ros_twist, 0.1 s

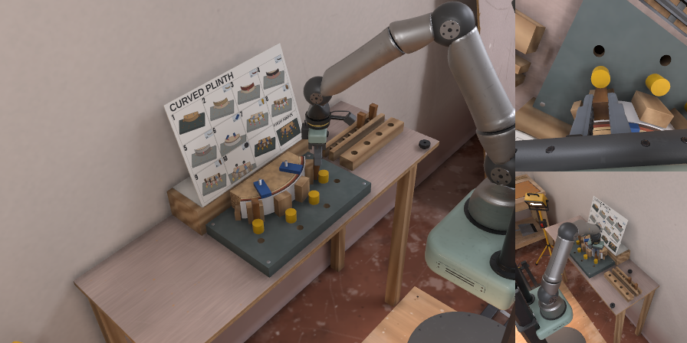R 493 188 966, 1 0 -100, -60 80 -1, 17. Base. Camera -337 1166 1958, 58 -52 -63, -71 -70 -7

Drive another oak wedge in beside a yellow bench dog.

twist: {linear: {x: 0.000, y: 0.000, z: 0.000}, angular: {x: 0.00, y: 0.00, z: 0.00}}
gripper: {position: 0.028}
cmd_vel: {linear: {x: 0.000, y: 0.000}, angular: {z: 0.00}}
